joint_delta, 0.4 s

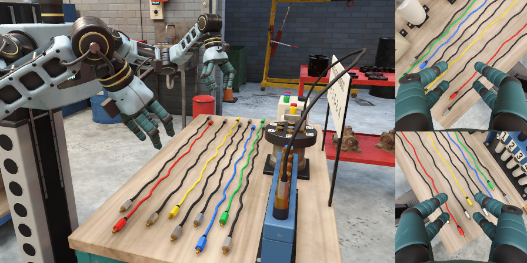R joints 42 63 -21 110 91 -91 67, 486 -261 190, 26 44 -86, 85 -53 -1, 41, tips 19 -28 131, 19 28 131, -19 28 131, -19 -28 131. L joints 50 55 -27 108 79 -102 82, 497 262 186, 25 -26 -93, -72 -69 0, 40, tips 18 28 131, 19 -28 131, -19 -28 131, -19 28 131. Torso joints 635. Base. Camera 753 -823 417, -28 90 -34, 95 30 0

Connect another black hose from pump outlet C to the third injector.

R540472427546476402455501t500500500i500501500m500500500r500500500 L480610474502576481306501t500501500i500500500m500500500r500500500 B500500500
